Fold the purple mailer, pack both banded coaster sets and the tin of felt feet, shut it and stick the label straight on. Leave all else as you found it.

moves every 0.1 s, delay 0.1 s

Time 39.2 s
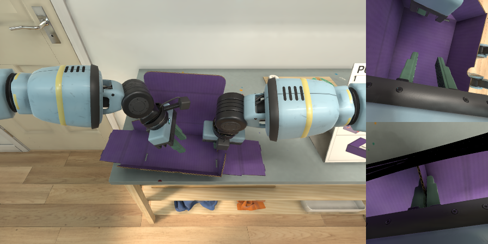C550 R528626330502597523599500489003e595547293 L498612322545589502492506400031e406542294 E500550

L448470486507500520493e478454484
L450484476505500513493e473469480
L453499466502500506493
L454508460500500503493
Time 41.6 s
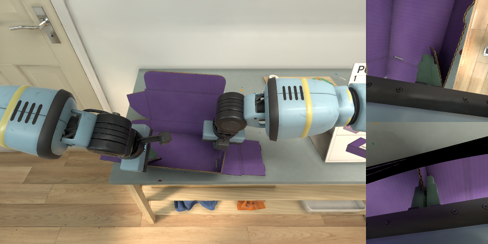C550 R528626330502597522599500489002e595547293 L479618314524591533490536407000e395538288 E500550

L502501498
L496487507
L490472515
L485461517
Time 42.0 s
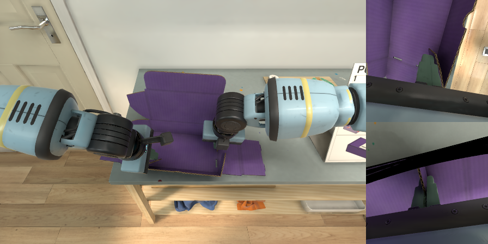C550 R528626330502597522599500489002e595547293 L479615314524591533490536407000e395537288 E500550

L483458514e482472485
L488472508499500499500e490479489
Le497493496
L500500502500500500500
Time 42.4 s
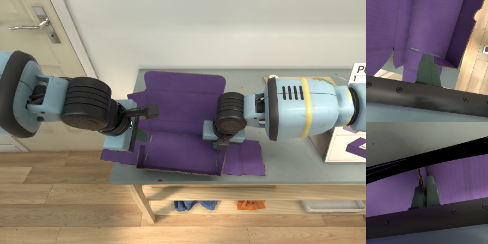C550 R528627330502597522599500489002e595547293 L473601319525591532491535407000e389527283 E500550

hold
hold
hold
hold
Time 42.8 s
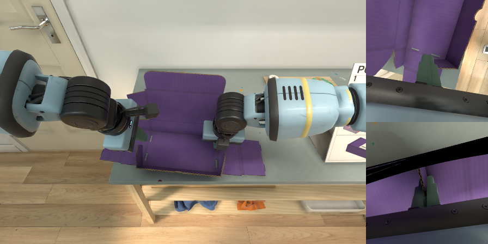C550 R528626330502597522599500489002e595547293 L473601319525591532490536407000e389527283 E500550

L501502502
hold
hold
hold
L483507512495502493500
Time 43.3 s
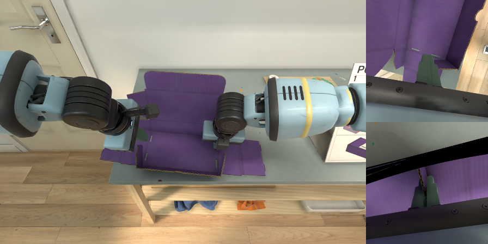C550 R528626330502597522599500489002e595547293 L474601319525591533490536407000e389527283 E500550

L466513523489504487500
L459514528488504484500
L461512528489504483500e475533479
L465513529490504485500e486542487
